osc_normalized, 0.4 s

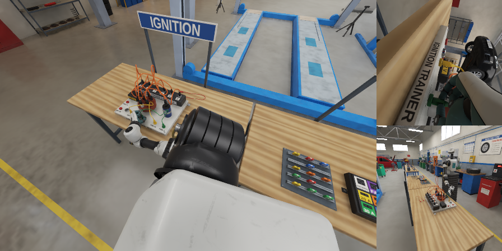R 474 -512 52, -20 -87 -46, 95 -28 11, 0, tips 15 40 105, 18 61 108, 7 45 63, -10 43 56, -22 42 51. Base. Head -73 55. Camera 11 -72 736, 17 -54 -82, -95 -30 0

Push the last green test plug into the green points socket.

[-0.020, 0.009, -0.042, 0.000, 0.000, 0.000, 1.00, 0.000, 0.000, 0.000, 0.000, 0.000, 0.000, 0.000, 0.000, 0.000, 0.000, 0.000, 0.000, 0.000, 0.000, 0.000, 0.000, 0.000, 0.000, 0.000, 0.000]
